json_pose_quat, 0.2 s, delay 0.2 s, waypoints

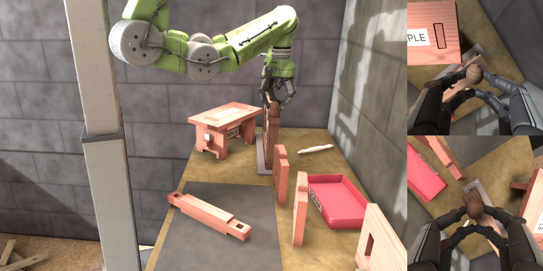R 436 -96 234, 0 0 -100, -64 77 0, 26, tips 19 -21 147, 18 22 146, -18 5 141, -18 -6 142. L 533 129 233, -1 0 -100, 88 48 -1, 26, tips 18 20 146, 18 -22 146, -18 -6 142, -18 6 142. Base. Camera -31 -977 534, 22 90 -39, 97 -25 -2
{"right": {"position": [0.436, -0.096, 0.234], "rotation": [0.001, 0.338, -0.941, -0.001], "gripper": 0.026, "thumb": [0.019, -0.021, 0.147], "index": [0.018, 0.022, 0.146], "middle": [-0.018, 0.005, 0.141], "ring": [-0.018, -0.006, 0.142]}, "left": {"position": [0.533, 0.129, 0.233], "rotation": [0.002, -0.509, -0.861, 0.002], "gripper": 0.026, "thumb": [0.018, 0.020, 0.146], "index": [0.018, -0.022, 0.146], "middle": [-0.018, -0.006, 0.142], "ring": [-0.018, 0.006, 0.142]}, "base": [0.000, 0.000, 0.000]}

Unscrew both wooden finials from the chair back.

{"right": {"position": [0.420, -0.088, 0.236], "rotation": [0.000, 0.718, -0.696, -0.003], "gripper": 0.013, "thumb": [0.018, -0.001, 0.139], "index": [0.018, -0.006, 0.135], "middle": [-0.018, -0.005, 0.136], "ring": [-0.018, 0.005, 0.136]}, "left": {"position": [0.543, 0.141, 0.234], "rotation": [0.002, -0.076, -0.997, 0.000], "gripper": 0.011, "thumb": [0.018, 0.001, 0.138], "index": [0.018, 0.007, 0.134], "middle": [-0.018, 0.006, 0.135], "ring": [-0.018, -0.006, 0.135]}}
